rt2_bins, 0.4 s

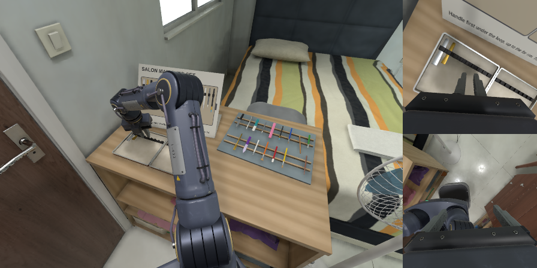R 240 -259 322, 0 0 -100, 0 -100 0, 110. L 3 735 62, 17 18 -97, 94 -33 10, 16. Base. Head 67 44. Camera 2 77 660, 28 66 -70, 92 -39 0

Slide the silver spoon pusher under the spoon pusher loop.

0 128 128 128 128 128 128 0 194 95 133 110 114 215 217 128 128 128 128 128
